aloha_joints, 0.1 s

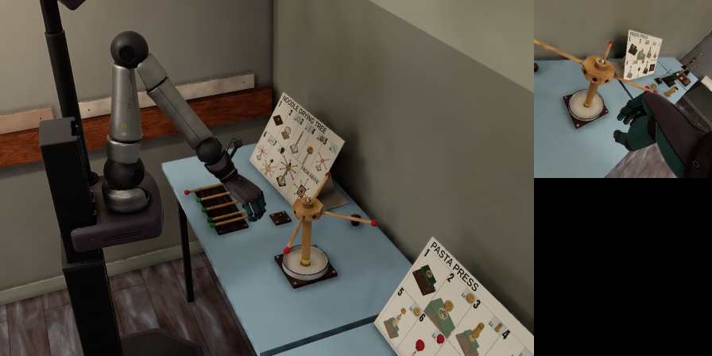R joints -36 13 -49 138 -100 8 141, 412 -106 1010, 13 9 -99, 64 -77 2, 18, tips 15 30 124, 21 63 126, 4 63 125, -12 64 122, -28 66 109. Torso joints 741. Base. Camera 14 -1545 2115, 24 80 -55, 96 -30 0
[-0.621, 0.221, -0.861, 2.411, -1.739, 0.144, 2.456, 0.19, 0.015, 0.030, 0.124, 0.021, 0.063, 0.126, 0.004, 0.063, 0.125, -0.012, 0.064, 0.122, -0.028, 0.066, 0.109, 0.741, 0.000, 0.000, 0.000]

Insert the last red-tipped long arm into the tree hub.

[-0.794, 0.271, -0.730, 2.461, -1.527, 0.332, 2.572, 0.19, 0.015, 0.030, 0.125, 0.021, 0.063, 0.126, 0.004, 0.063, 0.125, -0.012, 0.064, 0.122, -0.028, 0.066, 0.109, 0.741, 0.000, 0.000, 0.000]
